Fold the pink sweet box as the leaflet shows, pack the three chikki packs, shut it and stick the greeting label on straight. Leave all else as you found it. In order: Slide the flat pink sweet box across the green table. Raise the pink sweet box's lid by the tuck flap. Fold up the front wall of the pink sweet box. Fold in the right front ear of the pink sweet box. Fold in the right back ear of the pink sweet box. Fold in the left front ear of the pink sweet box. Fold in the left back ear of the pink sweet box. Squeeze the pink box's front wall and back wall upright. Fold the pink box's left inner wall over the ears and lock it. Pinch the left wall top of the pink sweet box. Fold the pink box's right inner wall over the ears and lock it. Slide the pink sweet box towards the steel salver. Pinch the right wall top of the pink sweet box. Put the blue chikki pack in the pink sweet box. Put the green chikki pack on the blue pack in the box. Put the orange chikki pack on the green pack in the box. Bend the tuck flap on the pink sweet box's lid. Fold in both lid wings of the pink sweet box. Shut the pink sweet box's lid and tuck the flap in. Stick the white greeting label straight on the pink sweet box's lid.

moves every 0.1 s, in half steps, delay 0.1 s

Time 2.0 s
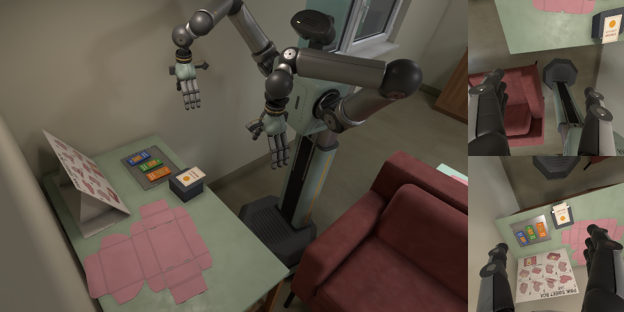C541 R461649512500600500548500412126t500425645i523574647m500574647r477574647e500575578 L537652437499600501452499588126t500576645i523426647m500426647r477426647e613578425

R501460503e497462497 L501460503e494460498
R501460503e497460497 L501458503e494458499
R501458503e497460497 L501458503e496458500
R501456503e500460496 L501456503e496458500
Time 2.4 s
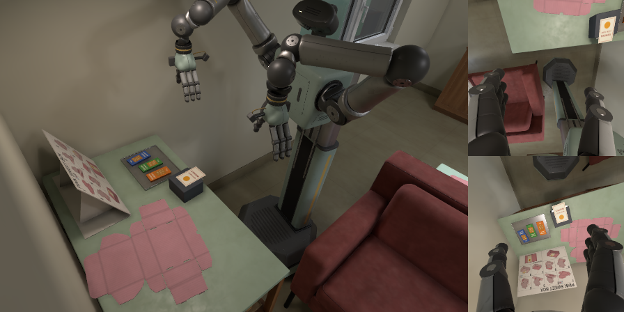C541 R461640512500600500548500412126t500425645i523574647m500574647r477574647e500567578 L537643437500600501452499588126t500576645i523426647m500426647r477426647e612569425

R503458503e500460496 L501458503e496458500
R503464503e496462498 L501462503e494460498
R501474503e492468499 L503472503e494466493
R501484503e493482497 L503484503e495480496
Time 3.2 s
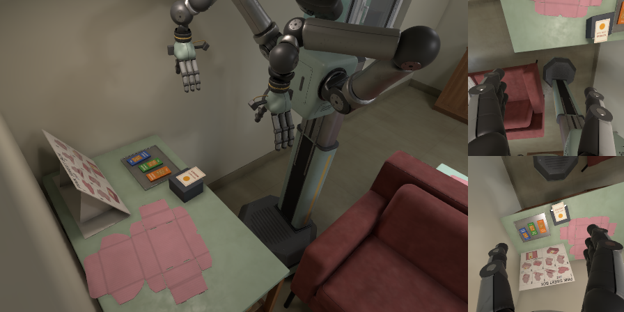C541 R461631512500600500548500412126t500425645i523574647m500574647r477574647e499555579 L537634437500600501452499588126t500576645i523426647m500426647r477426647e612558424

hold
B500500501
B501500508
B503500520
B505499532
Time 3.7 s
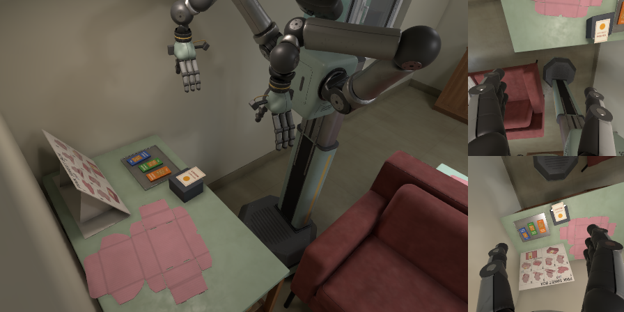C541 R461631511500600500548500412126t500425645i523574647m500574647r477574647e498555578 L538634437500600501451499587126t500576645i523426647m500426647r477426647e613558424

B507499544
B508499553
B509500562
B510499568
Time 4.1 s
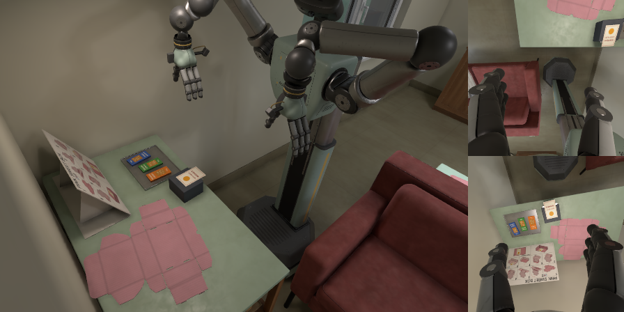C541 R463631493500600500559500419126t500425645i523574647m500574647r477574647e492555564 L549634429500600500441499580126t500576645i523426647m500426647r477426647e625558426

B512499575
B512499577
B512500578
B511499577
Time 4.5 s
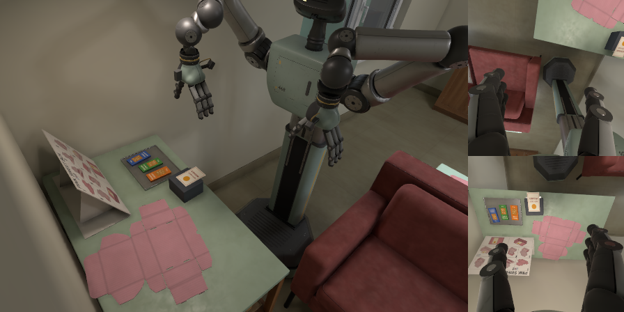C541 R473631463500600500575500434126t500425645i523574647m500574647r477574647e486555539 L571634419499600500425499566126t500576645i523426647m500426647r477426647e646558433

B511499573
B510499568
B509500561
B508499552
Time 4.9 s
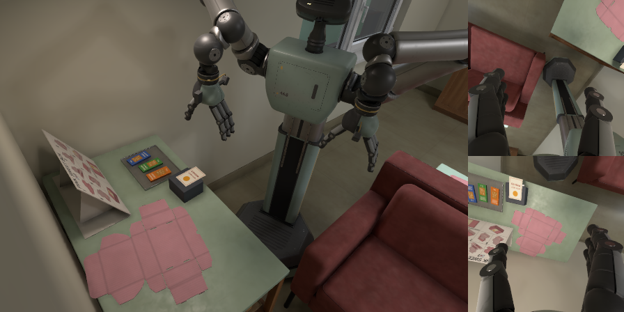C541 R489631435500600500588500452126t500425645i523574647m500574647r477574647e486555512 L594634414499600500412499548126t500576645i523426647m500426647r477426647e665558444

B507499542
B505499531
B502500518
hold
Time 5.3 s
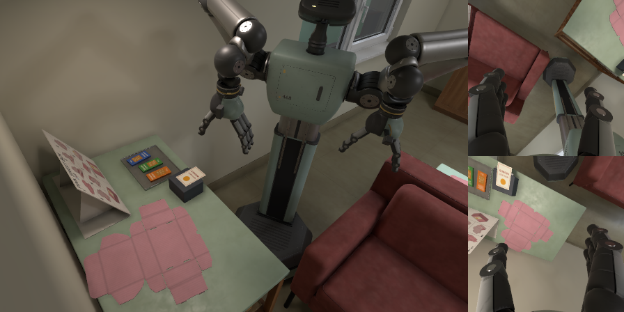C541 R502631421500600500593500464126t500425645i523574647m500574647r477574647e488555496 L609634413499600500407499536126t500576645i523426647m500426647r477426647e674558452

hold
hold
hold
hold
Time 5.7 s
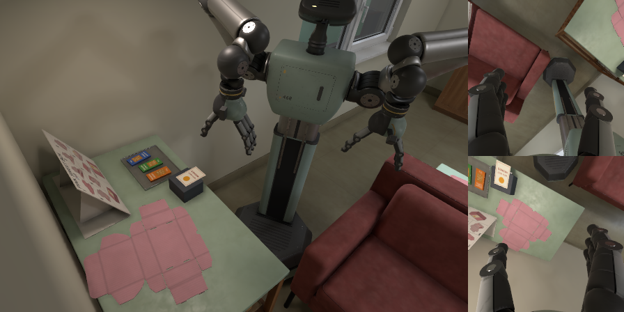C541 R503630420500600500594500465126t500425645i523574647m500574647r477574647e488555495 L610634414499600500406499535126t500576645i523426647m500426647r477426647e675558453

hold
R501498503
hold
hold
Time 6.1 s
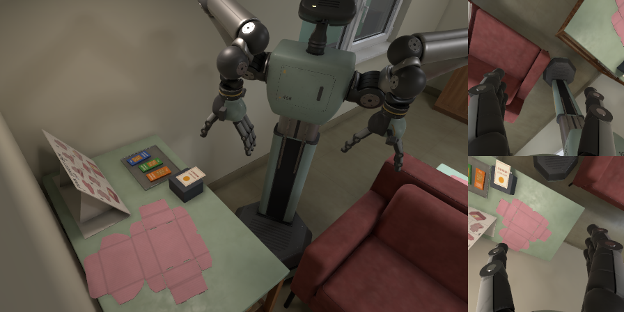C541 R503631420500600500594500465126t500425645i523574647m500574647r477574647e488555495 L610634413499600500406499535126t500576645i523426647m500426647r477426647e675558453

hold
hold
R496504498500502500500
R490512493499506497500
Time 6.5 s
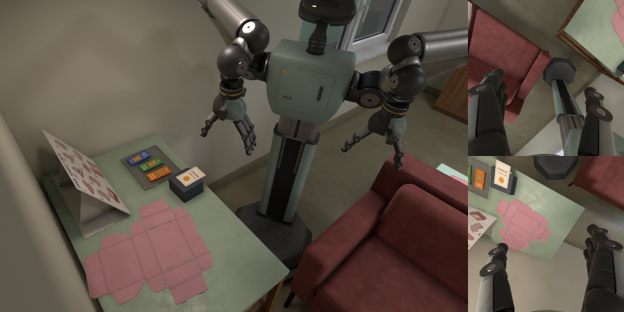C541 R503631420500600500594500465126t500425645i523574647m500574647r477574647e488555495 L610634414499600500406499535126t500576645i523426647m500426647r477426647e675558453

R482524486498512495500
R473536477497516492500
R462550471496522489500
R452562469496530489500
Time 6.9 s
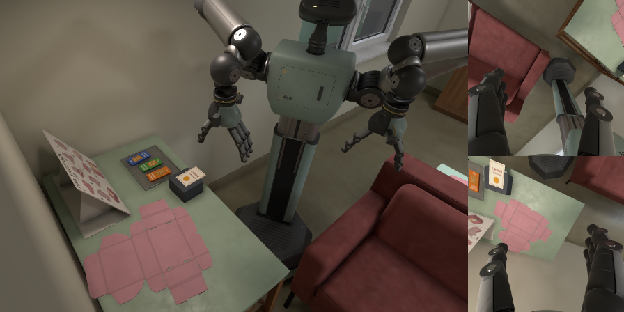C541 R500636416503600499590497458126t500425645i523574647m500574647r477574647e484559493 L610634414499600500406499535126t500576645i523426647m500426647r477426647e675558453

R443578467497536488500e445568472
R433592469497540488500e440580472
R422606473498546488500e440588478
R412618482500552489500e441594486
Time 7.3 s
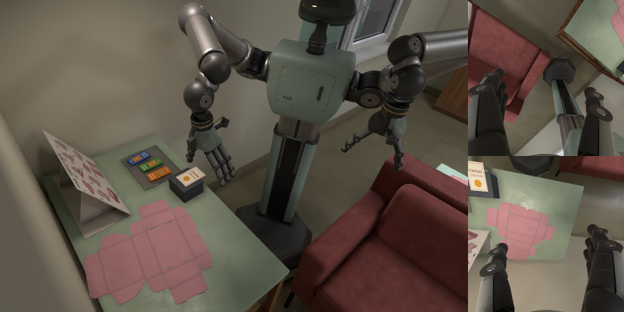C541 R488653408511599495576488436126t500425645i523574647m500574647r477574647e473573488 L610634414499600500406499535126t500576645i523426647m500426647r477426647e675558453

R402628495501556492500e441596494
R393638511502560494500e445598502
R389646526505562498500e447604512
R388646543506560501500
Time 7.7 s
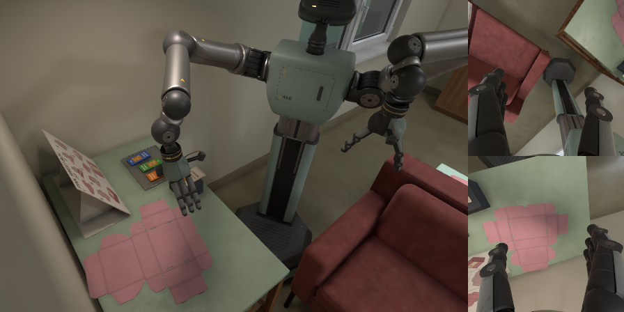C541 R467681406515598492542486411126t500425645i523574647m500574647r477574647e460593486 L610634414499600500406499535126t500576645i523426647m500426647r477426647e675558453

R392640560508558501500
R394636574509558504500
R403622580509554508500
R410608588510548511500
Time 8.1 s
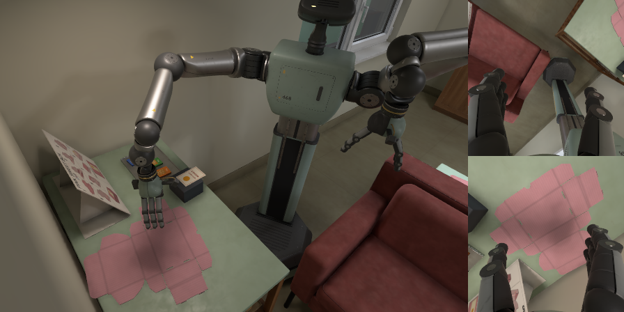C541 R443712418511599493500493400126t500425645i523574647m500574647r477574647e451613492 L609634414499600500406499535126t500576645i523426647m500426647r477426647e675558453

R422588584509540510500
R437572575508534508500
R454552561506526507500
R470534546504518506500
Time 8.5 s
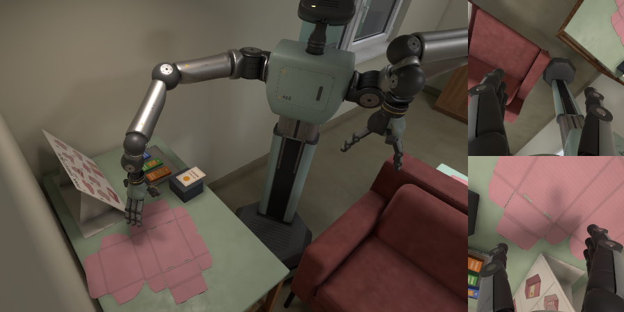C541 R425732435503600498469499405126t500425645i523574647m500574647r477574647e446625499 L609634414499600500406499535126t500576645i523426647m500426647r477426647e675558453

R486516522503508503500
R497504507
hold
hold
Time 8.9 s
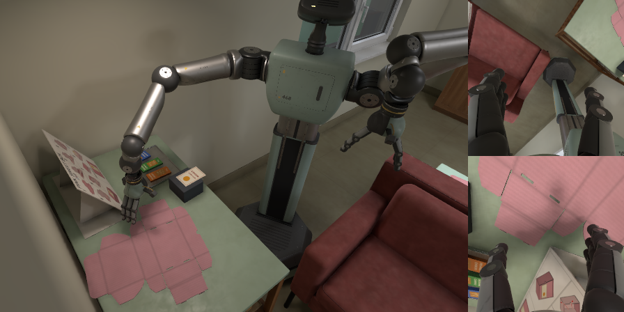C541 R420738441501600500461500408126t500425645i523574647m500574647r477574647e446628501 L609634414499600500406499535126t500576645i523426647m500426647r477426647e675558453

hold
hold
hold
R503494503
R505494504
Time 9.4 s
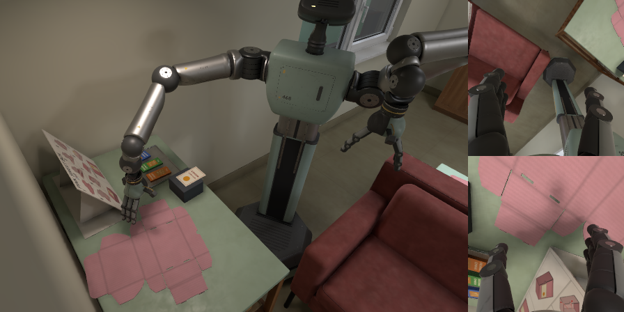C541 R420737441500600500462500408126t500425645i523574647m500574647r477574647e446627501 L609634414499600500406499535126t500576645i523426647m500426647r477426647e675558453

hold
hold
hold
R502532501
R504566502
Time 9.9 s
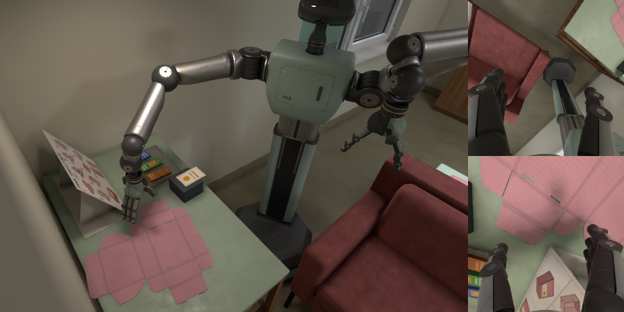C541 R421737442500600500461500408126t500425645i523574647m500574647r477574647e445627501 L609634414499600500406499535126t500576645i523426647m500426647r477426647e675558453

R505574504
R504562502
R501548503
R501534503
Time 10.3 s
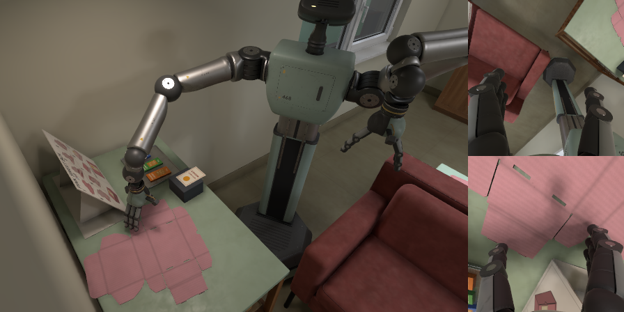C541 R421751442501600501462501408126t500425645i523574647m500574647r477574647e448636497 L609634414499600500406499535126t500576645i523426647m500426647r477426647e675558453

R503516503
R510508502
R534508493500494500500
R562508483500488500500
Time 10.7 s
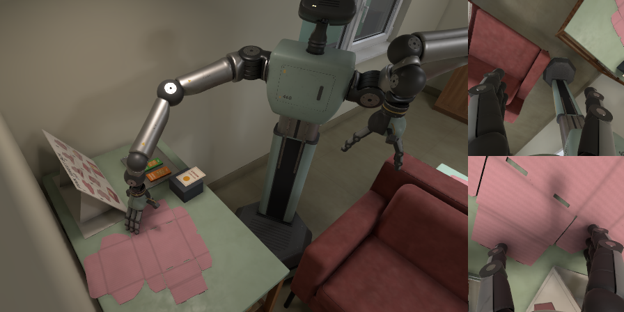C541 R421755442500600500461500408126t500424645i523574646m500574646r477574647e450639496 L610634414499600500406499535126t500576645i523426647m500426647r477426647e675558453

R575508473500486500500
R578506466500486500500
R576506461500488500500e521502466
R571508461500490500500t500501501e525500463
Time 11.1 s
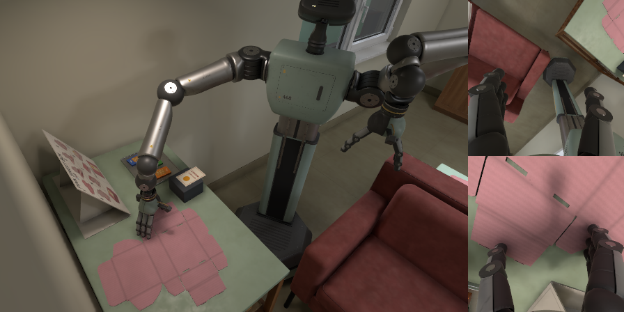C541 R434755436500600500470500405126t500424645i523574647m500574646r477574647e451638494 L610634414499600500406499535126t500576645i523426647m500426647r477426647e675558453

R574506469500492500500
R579506484500494500500t500502501
R578506505
R579506523498500499500
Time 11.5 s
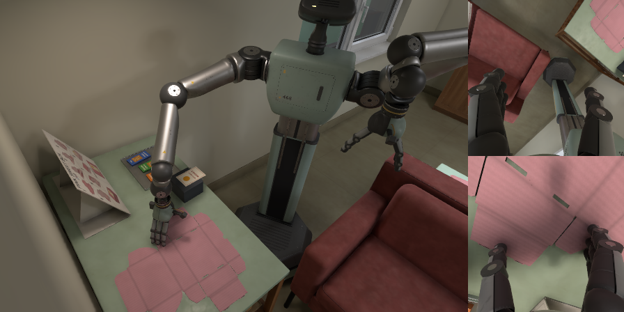C541 R449755429499600500475500403126t500423645i523574647m500574647r477574647e454638489 L610634414499600500406499535126t500576645i523426647m500426647r477426647e675558453

R576506537498502499500t500502501
R573506542500502500500
R571506542500502500500
R573506538e497504507
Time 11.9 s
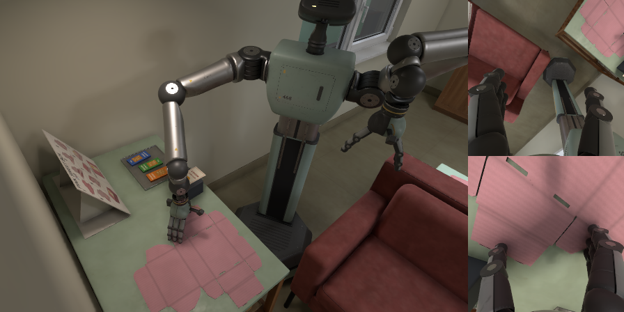C541 R464755435499600500474500403126t500424645i523575646m500575646r477574647e452638492 L610634414499600500406499535126t500576645i523426647m500426647r477426647e675558453

R576506535t500502500m500499501e500502500
R578506531498498499500i500499501
R579506529498496499500m500498501
R580506528500494500500i500498501
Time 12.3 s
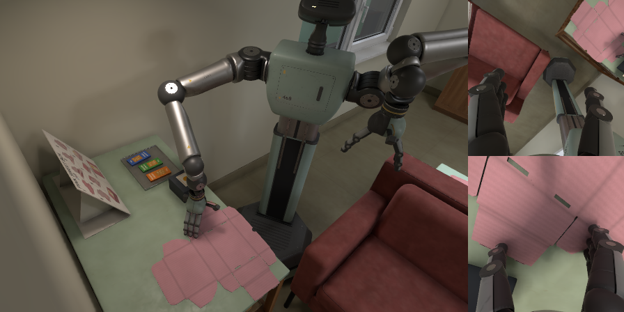C541 R479755441500600500474500403126t500425645i523575646m500575646r477574647e451638493 L610634414499600500406499535126t500576645i523426647m500426647r477426647e675558453

R580506528500494500500i500497501m500497501
R573506527500494500500t500501501
R548504521m500497501
Ri500497501m500497501
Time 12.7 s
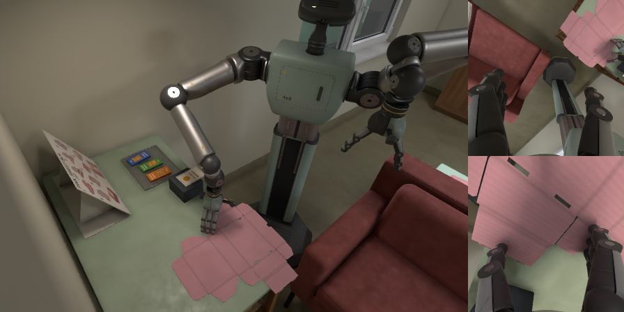C541 R495755446500600500478500403126t500424644i523575646m500575646r477574647e454641489 L610634414499600500406499535126t500576645i523426647m500426647r477426647e675558453

R504506506m500497501
hold
R502498505e501496498
R502466505m500497501e492476503
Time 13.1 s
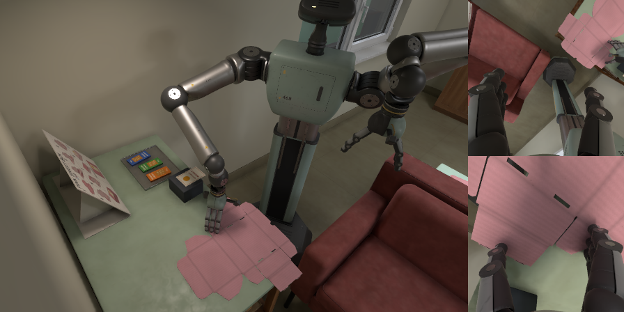C541 R497755447500600500478500402126t500424645i523574647m500574647r477574647e454641489 L610634414499600500406499535126t500576645i523426647m500426647r477426647e675558453

R500430504e486458507
R499408502t500499500i500501500m500501500e485450509
R501412503t500499500e488452508
R501442503
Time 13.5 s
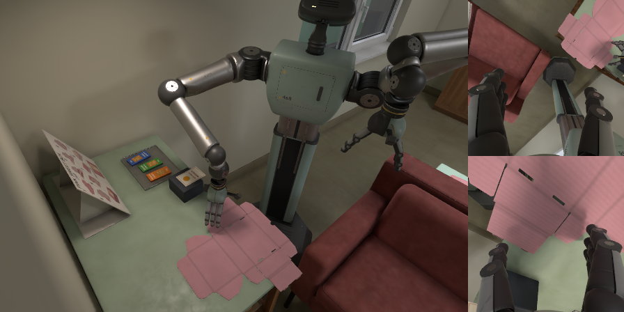C541 R497743447500600500478500402126t500425645i523573647m500572647r477574647e452634490 L610634414499600500406499535126t500576645i523426647m500426647r477426647e675558453

hold
R498498499500500500500
hold
B499500499
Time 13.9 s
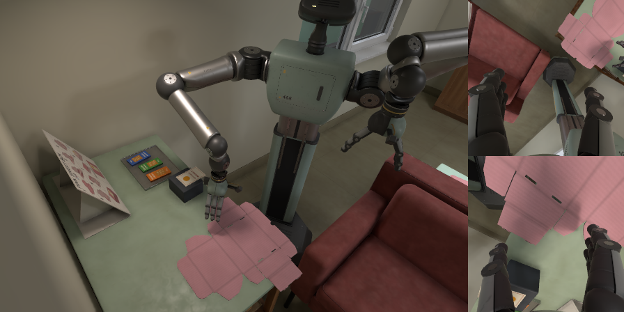C541 R497736447500600500478500402126t500424645i523574647m500574647r477574647e451630491 L610634414499600500406499535126t500576645i523426647m500426647r477426647e675558453

B493503489
B483508472
B473514454
B468517445
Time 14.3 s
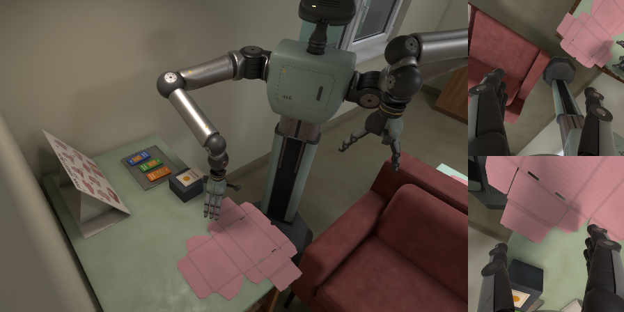C541 R496737452500600500475500403126t500424645i523574647m500574647r477574647e452630499 L607634414499600501408499538126t500576645i523426647m500426647r477426647e675558453

B468517447
B474513457
B484508473
R497504492
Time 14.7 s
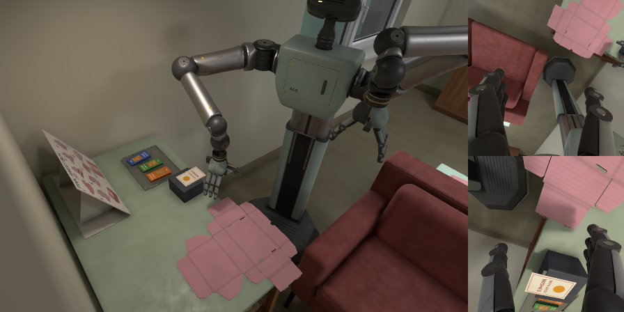C541 R497736478499600499460499408126t500424645i523574647m500574647r477574647e459630530 L602633425499600500414499552126t500576645i523426647m500426647r477426647e672558450

hold
hold
hold
hold
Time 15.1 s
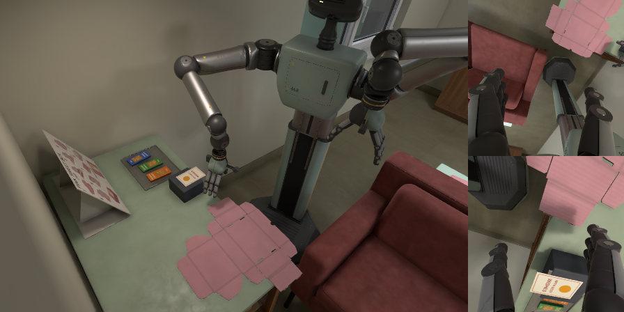C541 R496737479500600500459500409126t500424645i523574647m500574647r477574647e460630532 L599634422500600501415499553126t500576645i523426647m500426647r477426647e671558449

hold
hold
hold
hold
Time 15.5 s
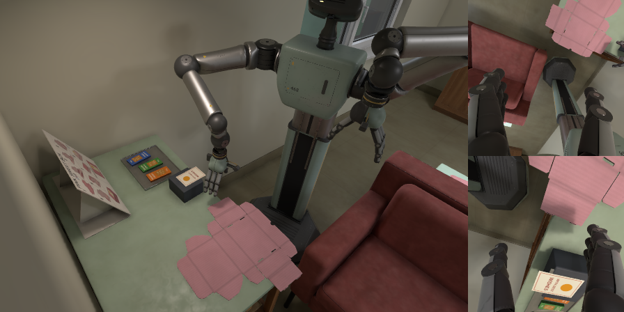C541 R497736480500600500459500409126t500424645i523574647m500574647r477574647e460630533 L600634424499600500415499553126t500576645i523426647m500426647r477426647e672558449

hold
R491494476489490504500t500503500i500497500m500497500r500497500 L482544512508466497500t500497500i500503500m500503500r500503500
R481488453477480508500t500507500i500493500m500494500r500494500 L463590519513434495500t500493500i500507500m500507500r500507500
R473488441474476510500t500510500i500491500m500491500r500491500 L453610519516422494500t500490500i500509500m500509500r500509500
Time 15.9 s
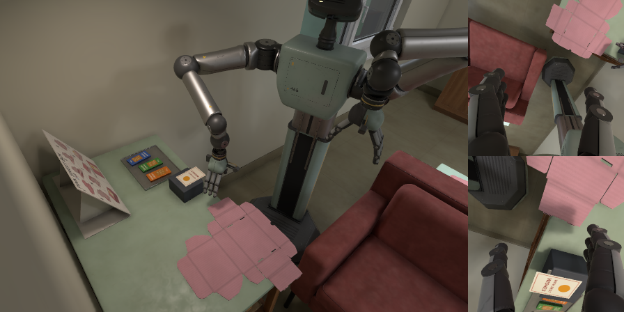C541 R496736477499600497461497408126t500425645i523573647m500573647r477573647e460630532 L598637425500600503411499545126t500575645i523427647m500427647r477427647e670559446

R472490438474476510500t500510499i500490499m500490499r500490499 L451610518518420494500t500489500i500510500m500510500r500510500e454552435
R474488439474476510500t500509499i500490499m500490499r500489499 L455610520518418494500t500490500i500510500m500510500r500510500e457558438
R477488442475476509500t500507499i500490499m500490499r500489499 L458608521518420494500t500492500i500511500m500511500r500511500e464566441
R476486444473476508500t500506500i500490500m500490500r500490500 L457606523518420494500t500494500i500511500m500511500r500511500
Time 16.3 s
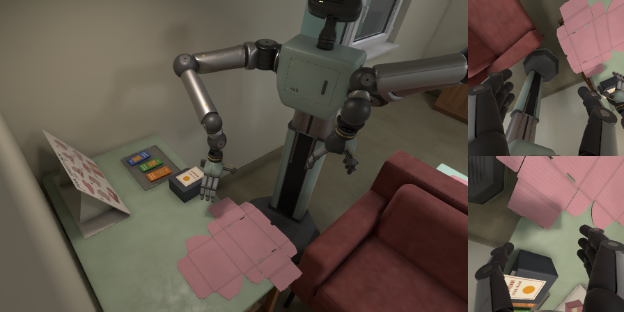C541 R490734463494597477480477405106t500437645i523560647m500560647r477560646e459629535 L588662429500599516401502487106t500563645i523439647m500439647r477439647e660570432

R474488443472478510500t500506500i500490500m500490500r500489501e495502517 L458608521518420494500t500495500i500510500m500510500r500510500
R473488441472478510500t500507500i500489500m500489500r500489501 L456608520516420494500t500494500i500504500m500504500r500504500
R474488439472476510500t500508500i500488500m500489500r500488500 L456610520516418494500t500493499i500503500m500503500r500503500
R475490441475476509500t500509500i500495500m500495500r500496500 L457608519515420496500t500501500i500501500m500501500r500501500e480586465
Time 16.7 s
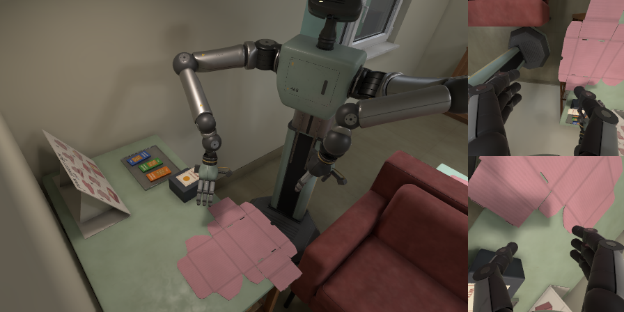C541 R485731450494590458498457410087t500443645i523548647m500548647r477548647e458630539 L578685433492596528426513434089t500557646i523450647m500450647r477450647e654587421

R474490443475476509500t500509500i500495500m500495500r500496500 L456608520517420496500t500494500i500506500m500506500r500506500e484586471
R475490441472476510500t500510500i500497500m500496500r500497500 L457610523517420496500t500500499i500501500m500501500r500501500e484590476
R475490441472476510500t500502500i500499500m500499500r500499500 L458608521516420494500t500496500e477592482
R473488441474476510500t500504500i500496500m500496500r500496500 L456608522516420494500t500494500i500502500m500502500r500502500e478596486
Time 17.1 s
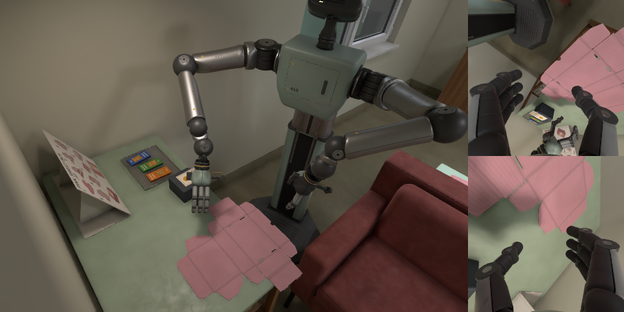C541 R479730436497580440517442421071t500452645i523541647m500541647r477541647e458633541 L568709438478592532476526407081t500552645i523454647m500454647r477454647e650606414

R473490441475476509500t500499500i500499500m500499500r500499500e504512491 L456608520517420496500t500497500i500499500m500499500r500499500e477596492
R473490441473476508500t500503500i500499500m500499500r500499500e509520480 L456608522517420496500
R474488439472476510500t500504500 L458602521515424496500
R476490440474478510500 L475562513508452497500
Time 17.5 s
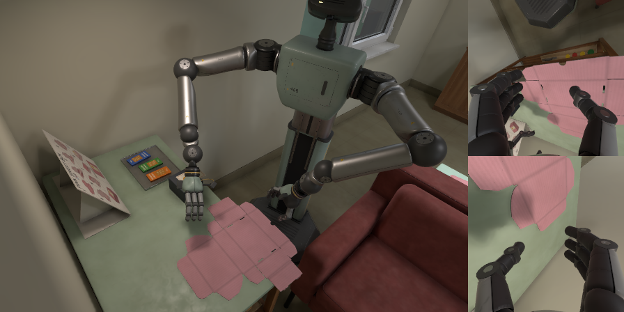C541 R473727422505567426535429438067t500454645i523539647m500539647r477539647e459636538 L558733442465590527533539414079t500549645i523453647m500453647r477453647e645626412

R474490439474478510500t500502500i500499500m500499500r500499500 L491522505
R474490439473476508500t500509499i500495500m500495500r500495500
R476490444475478509500t500501500i500501500m500499500r500500499
R486494466484486506500t500501500i500501500m500501500r500501500
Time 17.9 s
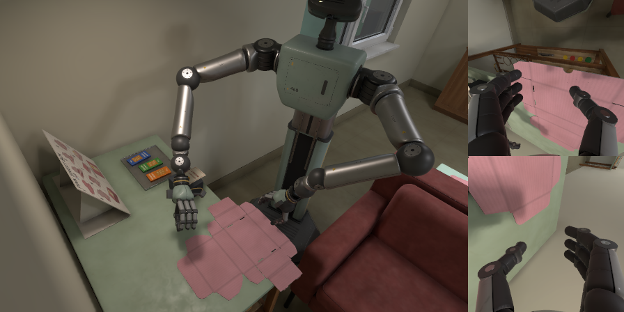C541 R467725408515552416549422460062t500459645i523538647m500538647r477538647e463643531 L554741444461589523551541425079t500549645i523452647m500452647r477452647e643633413

Rt500498500
R501498503 L504498502
L504498502500500500500
hold
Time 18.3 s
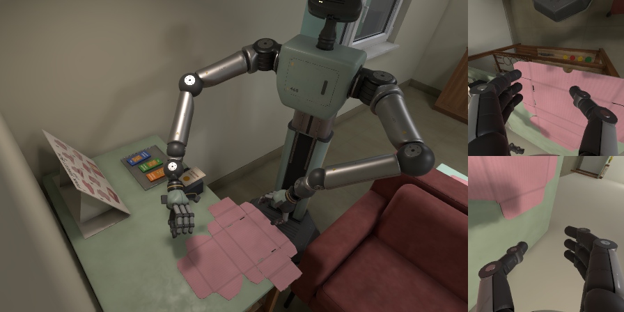C541 R465725403519547414553421469061t500460645i523539647m500538647r477539647e465646528 L554741444461589523551541425079t500549645i523452647m500452647r477452647e643633413

hold
R502498501 L504532500500498500500
L508564501
L508566501500498500500
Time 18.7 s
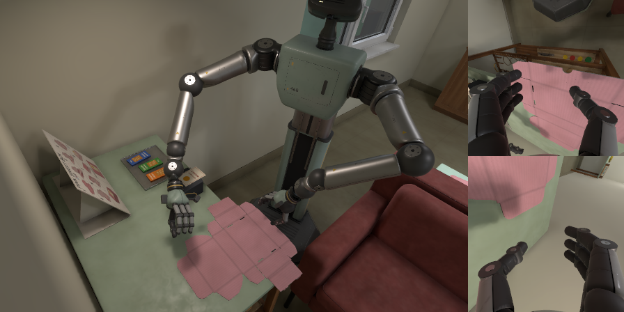C541 R465725404519547414553421469062t500459645i523539647m500539647r477539647e465646528 L554743443461589523551542425079t500549645i523452647m500452647r477452647e643635413

R502502501 L502550501
R503530497 L502526501
R503562493e535548465
R504578491498502499500e546562459 Lt500501500
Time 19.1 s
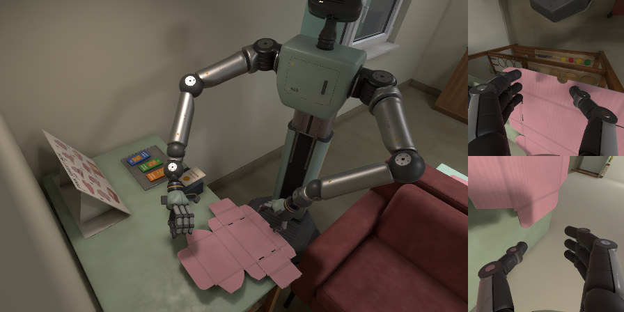C541 R465727403519547414553421468062t500459645i523539647m500539647r477539647e466648527 L555755444461589523552541425079t500549645i523452647m500452647r477452647e641642414

R507572488
R520550478500502500500
R530526470
R539510465
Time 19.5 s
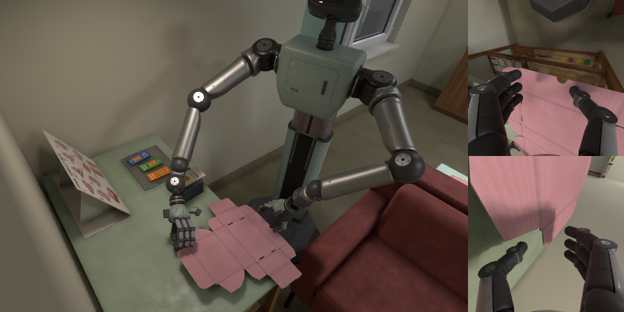C541 R467742399519547413552421469062t500459645i523539647m500539647r477539647e476660519 L555755443461589522552541425079t500549645i523452647m500452647r477452647e641642414

R538504466 L502492501t500502499
R524500480 L499456497e505470493
L496422485496498500500e513450490
L485436454483496504500t500499500e503454493
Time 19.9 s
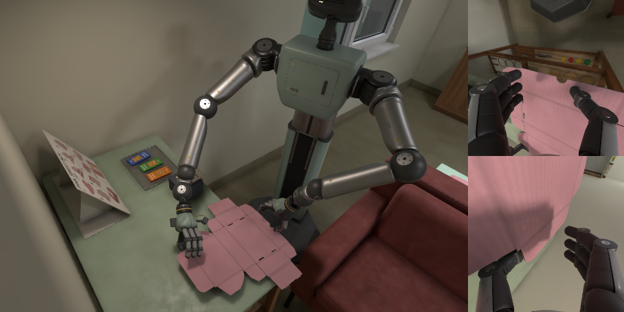C541 R474744392518547414552421468062t500459645i523539647m500539647r477539647e482663514 L556751443461589522552541425080t500550645i523452647m500452647r477452647e642640414

L476474424474492504500
L472498408470490504500
R502498501 L471502400467490505500
L470504402467492505500
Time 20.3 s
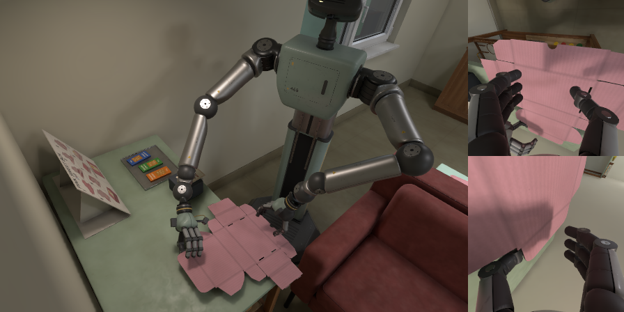C541 R474744393518547413552421468062t500459645i523539647m500539647r477539647e482663514 L551743428458591505555530422080t500550645i523452647m500452647r477452647e642634413

L472508408467492505500e473506502
L479522428474492504500e472516503
L485536450481494505500e473528506
L493550475
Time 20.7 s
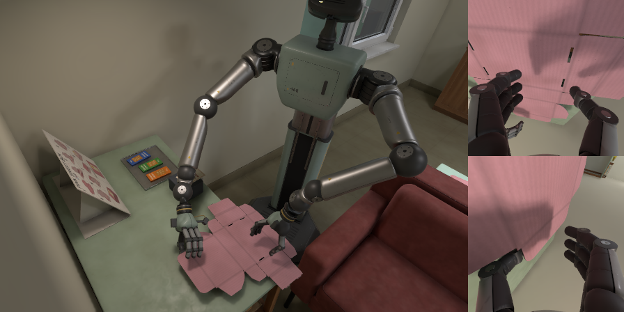C541 R474744392518547413552421468062t500459645i523539647m500539647r477539647e482663514 L545746408456588483559515421080t500549645i523452647m500452647r477452647e637635413

L501552494
L502532501
hold
Lt500501501
